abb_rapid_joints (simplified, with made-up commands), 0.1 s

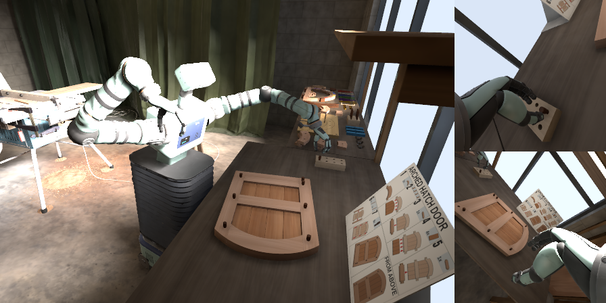R joints 127 115 -61 106 154 -116 51, 402 -385 346, 0 0 -100, 96 29 0, 59, tips 12 3 104, 18 75 105, 3 75 105. L joints 113 71 -102 70 118 -51 27, 712 328 89, -1 -1 -100, -99 17 0, 26, tips 13 -20 105, 20 -59 105, 6 -59 105. Torso joints 130. Base. Camera 968 -934 641, -49 76 -43, 84 55 1
T_ROB_R: MoveAbsJ [126.8,115.0,-61.3,106.3,154.0,-116.3,51.2], v10, fine, tool0;
T_ROB_R: g_MoveTo 58.7;
T_ROB_R: Set_thumb [12.5,3.4,104.4];
T_ROB_R: Set_index [17.9,74.7,105.3];
T_ROB_R: Set_middle [3.5,74.7,105.4];
T_ROB_L: MoveAbsJ [112.9,70.5,-101.5,70.0,117.6,-51.3,26.8], v10, fine, tool0;
T_ROB_L: g_MoveTo 26.2;
T_ROB_L: Set_thumb [12.9,-19.9,104.8];
T_ROB_L: Set_index [19.9,-58.8,105.5];
T_ROB_L: Set_middle [5.7,-58.6,105.0];
Set_torso [129.6];
Set_base [0.0,0.0,0.0];

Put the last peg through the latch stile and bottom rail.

T_ROB_R: MoveAbsJ [126.9,115.0,-61.1,106.2,154.2,-116.6,51.4], v10, fine, tool0;
T_ROB_R: g_MoveTo 58.2;
T_ROB_R: Set_thumb [12.6,2.9,104.3];
T_ROB_L: MoveAbsJ [113.5,70.0,-103.0,69.3,116.7,-50.5,27.9], v60, fine, tool0;
T_ROB_L: g_MoveTo 26.4;
T_ROB_L: Set_thumb [13.0,-19.7,104.8];
T_ROB_L: Set_index [19.9,-58.8,105.4];
Set_base [0.0,0.1,0.0];
